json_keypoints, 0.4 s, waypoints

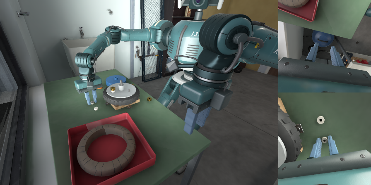R 586 -160 15, 0 -1 -100, 100 -5 0, 21. L 507 319 173, -1 1 -100, -99 10 1, 36. Base. Camera 781 415 412, -57 -64 -52, -76 65 3
{"right": {"points": [586.7, -159.0, 135.1, 566.1, -158.8, 15.2, 606.7, -160.7, 15.1]}, "left": {"points": [508.4, 318.0, 292.6, 479.4, 321.6, 172.9, 535.5, 316.0, 172.4]}, "base": [0.0, 0.0, 0.000]}

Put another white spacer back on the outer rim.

{"right": {"points": [586.7, -159.2, 135.1, 569.8, -159.0, 15.2, 603.1, -160.5, 15.1]}, "base": [-0.2, -0.1, 0.000]}
